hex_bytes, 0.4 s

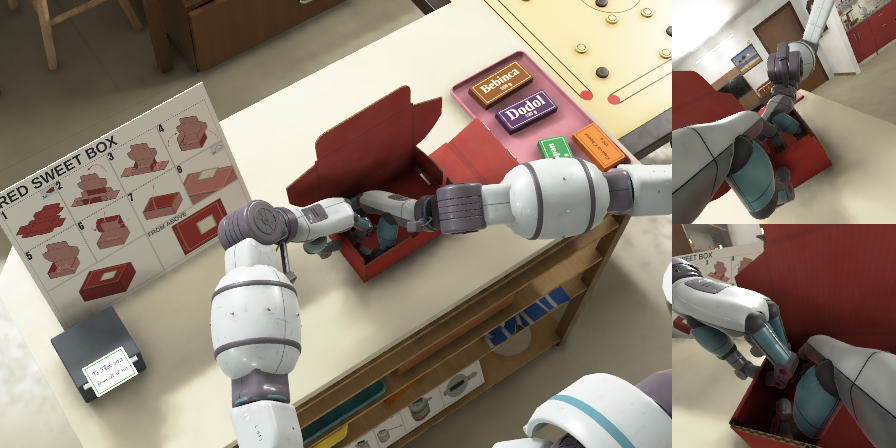R 46 1620 907, -50 80 -32, -54 0 84, 15, tips 24 33 133, 26 83 135, 9 54 93. L 28 1580 896, 24 96 17, -80 30 -52, 0, tips 26 -44 132, 33 -70 136, 9 -58 78. Base. Camera 1627, 1 86 51, 100 -1 0

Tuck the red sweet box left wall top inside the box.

8AF7FD8777FA809801DE9800800800800800800800800800800800800800800800FFF8008008008008008008008008008007FD7FD
